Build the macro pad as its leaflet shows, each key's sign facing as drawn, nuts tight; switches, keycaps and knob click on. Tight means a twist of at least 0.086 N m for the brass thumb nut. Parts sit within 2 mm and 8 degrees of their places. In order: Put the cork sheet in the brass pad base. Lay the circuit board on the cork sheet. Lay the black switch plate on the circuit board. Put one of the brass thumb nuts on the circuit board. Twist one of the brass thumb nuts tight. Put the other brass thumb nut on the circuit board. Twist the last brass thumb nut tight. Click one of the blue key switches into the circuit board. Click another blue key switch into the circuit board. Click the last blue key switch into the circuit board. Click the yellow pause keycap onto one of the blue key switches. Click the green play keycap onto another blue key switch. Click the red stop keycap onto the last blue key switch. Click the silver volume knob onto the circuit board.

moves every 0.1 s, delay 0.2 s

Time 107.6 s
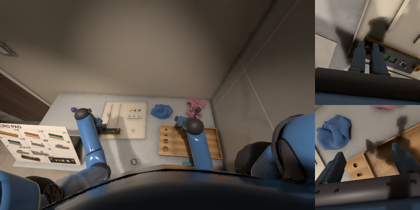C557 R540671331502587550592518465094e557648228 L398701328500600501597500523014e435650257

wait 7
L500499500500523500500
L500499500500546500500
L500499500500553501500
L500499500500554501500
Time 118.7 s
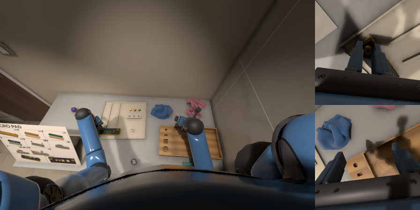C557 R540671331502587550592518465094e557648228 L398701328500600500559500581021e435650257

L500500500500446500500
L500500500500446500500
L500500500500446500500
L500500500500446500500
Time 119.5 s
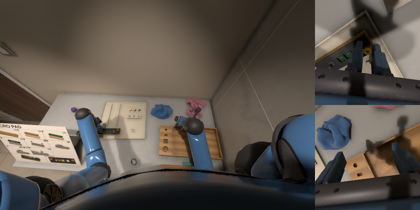C557 R540671331502587550592518465094e557648228 L398701328500600500419500559021e435650257

L500500499500446500500
L500500500500446500500
L500500500500446500500
L500499500501446500500
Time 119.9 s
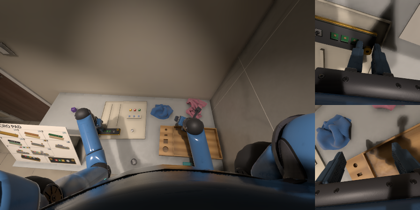C557 R540671331502587550592518465094e557648228 L398702328500600500405500470021e435650257

L500500500501446499500
L500500500500446499500
L500499500500446500500
L500500500500446500500
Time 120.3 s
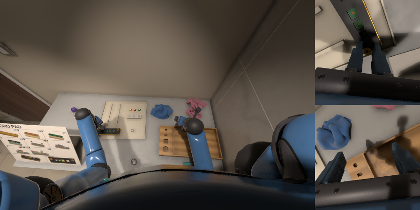C557 R540671331502587550592518465094e557648228 L398702328500600501449501414021e435650257

L500500500500446500500
L500499500500446500500
L500500500500446500500
L500500500500446500500
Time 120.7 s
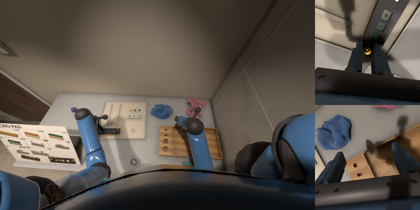C557 R540671331502587550592518465094e557648228 L398701328500600500540500408021e435650257

L500500500500446500500
L500500500500446500488
L500500500500446500500
L500499500500450500500
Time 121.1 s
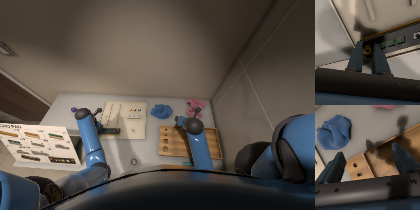C557 R540671331502587550592518465094e557648228 L398702328500600500595500468021e435650257

L500499500500469500500
hold
L500500500
hold
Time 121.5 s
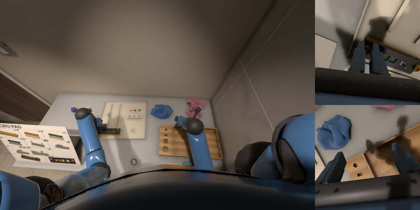C557 R540671331502587550592518465094e557648228 L398701328500600500596500526014e435650257

L500500500500500500495
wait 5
L500500500500523500500
L500500500501547500500
L500500500501554500500
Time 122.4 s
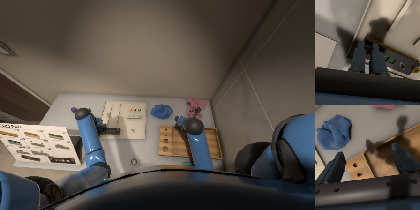C557 R540671331502587550592518465094e557648228 L398701328500600500596500526014e435650257

L500500500500554500500
L500500499500554500500
L500500499500554500500
L501500500500554500500
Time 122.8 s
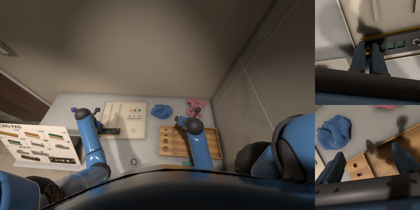C557 R540671331502587550592518465094e557648228 L398701328500600501582500443014e435650257

L501500500500554500500
L501500499500554500500
L500500499500554501500
L500500499500554501500
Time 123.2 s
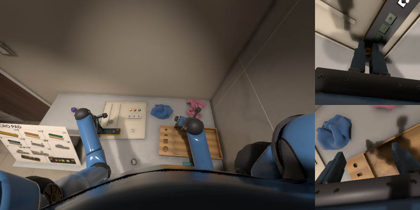C557 R540671331502587550592518465094e557648228 L398701328500600500512500401014e435650257

L501500499500554500500
L501500499500554500500
L501500499500554500500
L501500499500554500500
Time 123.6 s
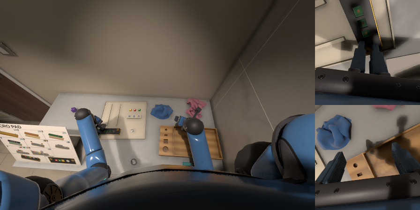C557 R540671330502587550592518465094e557648228 L398701328500600501443500418014e435650257

L500500499499554500500
L500500499499554500500
L500500499500554500500
L500500499500554500500
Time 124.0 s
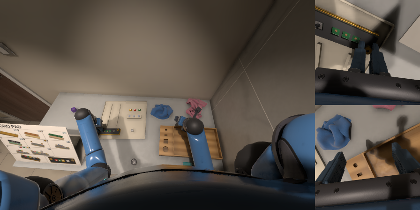C557 R540671330502587550592518465094e557648228 L398702328500600500401500487014e435650257

L500500499500554500500
L500500499500554500500
L500500500500554500500
L500500500500554500500
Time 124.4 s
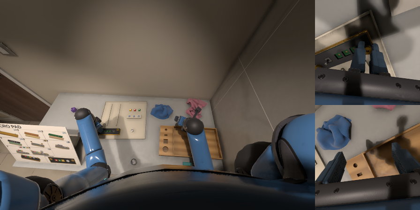C557 R540671330502587550592518465094e557648228 L398702328500600500424500565014e435650257

L500500500501554500500
L500500499501554500500
L500500499500554501510
L500500500500555501507
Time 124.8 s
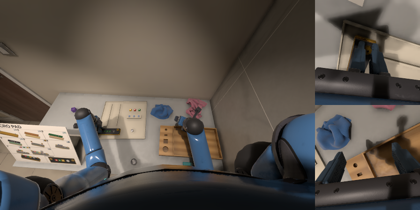C557 R540671331502587550592518465094e557648228 L398702328501600500508500600014e435650257

L500500500500551500500
L500500500500531500500
L500499500500506500500
L500499500500478500500
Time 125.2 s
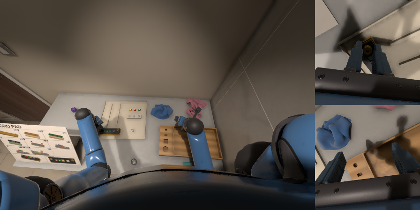C557 R540671331502587550592518465094e557648229 L398702328500600500575500566024e435650257

L500500500500456500500
L500500500500447500500
L500500500500446500500
L500500500500446500500
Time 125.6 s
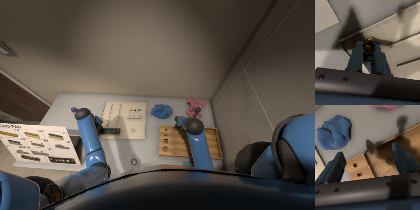C557 R540671331502587550592518465094e557648228 L398702328500600500541500591021e435650257

L500500500500446500500
L500499500500446500500
L500499500500446500500
L500500500500446500500
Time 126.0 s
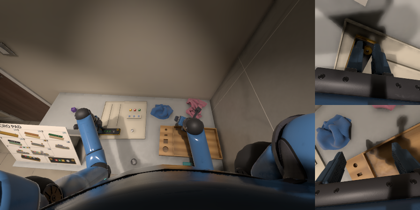C557 R540671331502587550592518465094e557648228 L398702328500600500460500592021e435650257

L500500500500446500500
L500500499500446500500
L500500499500446500500
L500500500500446500500
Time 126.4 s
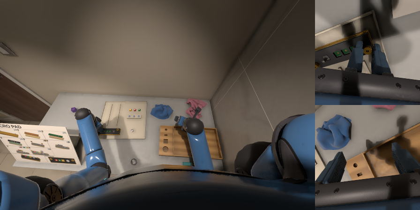C557 R540671331502587550592518465094e557648228 L398702328500600500409500541021e435650257

L500500500500446500500
L500499500500446500500
L500499500500446499500
L500500500500446499500
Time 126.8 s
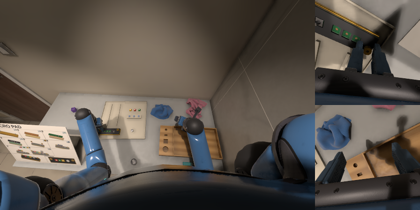C557 R540671331502587550592518465094e557648228 L398702328500600500408500460021e435650257

L500500500500446500500
L500500500500446500500
L501500500500446500500
L500500500500446500500
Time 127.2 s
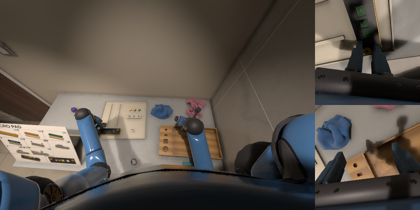C557 R540671331502587550592518465094e557648228 L398702328500600500468500405021e435650257

L500499500500446500500
L500499500500446500500
L500500500500446500500
L500500500500446500500
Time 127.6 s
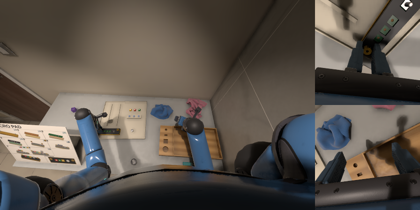C557 R540671331502587550592518465094e557648228 L398702328500600500558500419021e435650257

L500500500500446500488
L500500500500446500500
L500500500500450500500
L500500500500469500500
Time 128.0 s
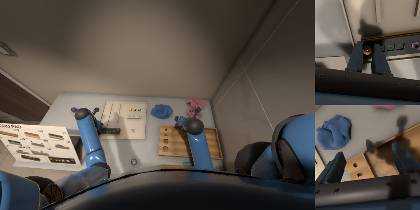C557 R540671331502587550592518465094e557648228 L398702328500600500599500489021e435650257

hold
hold
L500499500500500500495
hold
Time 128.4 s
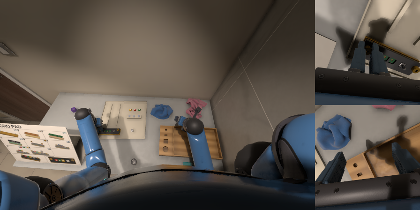C557 R540671331502587550592518465094e557648228 L398702328500600500596500526014e435650257

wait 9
L500499500500523500500
L500499500500547500500
L500499500500554500500
L500499500500554500500
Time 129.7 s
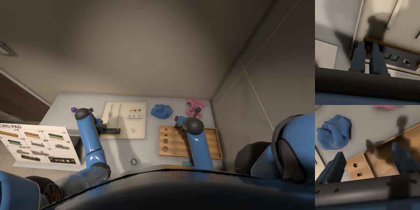C557 R540671331502587550592518465094e557648228 L398702328500600500600500491014e435650257

L500499500500554500500
L500499500500554500500
L500499500500554500500
L500499500501554500500
